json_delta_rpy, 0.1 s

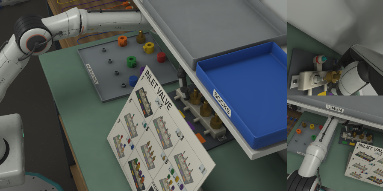R 807 -38 67, -15 -42 -89, 92 -38 2, 23, tips 19 35 177, 22 95 178, 10 64 90, -14 60 80, -31 59 73. Base. Camera 407 -1131 1130, 14 72 -68, 98 -22 -3

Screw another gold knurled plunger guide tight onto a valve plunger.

{"arm": {"position": {"x": -0.9, "y": 0.5, "z": 0.8}, "rotation": {"roll": -0.2, "pitch": 0.5, "yaw": 8.3}, "grip": 0.19, "thumb": {"thumb_x": 1.7, "thumb_y": 1.2, "thumb_z": 0.0}, "middle": {"middle_x": -1.0, "middle_y": 1.7, "middle_z": 3.6}, "ring": {"ring_x": 0.1, "ring_y": -1.4, "ring_z": 0.3}, "little": {"little_x": 0.8, "little_y": -1.4, "little_z": 2.3}}}
